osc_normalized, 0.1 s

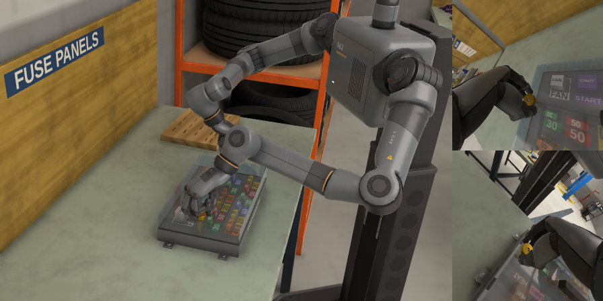R 417 -123 100, 1 1 -100, -93 37 -1, 25, tips 17 26 124, 25 68 124, 6 67 125, -13 40 67. L 590 155 102, -1 2 -100, -98 -20 0, 26, tips 17 -22 123, 25 -64 125, 6 -65 124, -13 -40 66. Base. Camera 884 1236 872, -28 -84 -46, -96 28 5

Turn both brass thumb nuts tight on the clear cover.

[0.003, -0.003, -0.002, -0.002, 0.001, 0.199, 0.51, 0.001, -0.018, -0.006, -0.001, -0.006, 0.000, 0.000, 0.000, 0.000, 0.000, 0.000, 0.000, -0.004, 0.002, -0.002, -0.004, 0.002, -0.332, 0.83, 0.000, -0.030, -0.009, 0.000, 0.011, -0.004, 0.000, 0.016, -0.007, 0.002, 0.001, -0.012, 0.000, 0.000, 0.000]
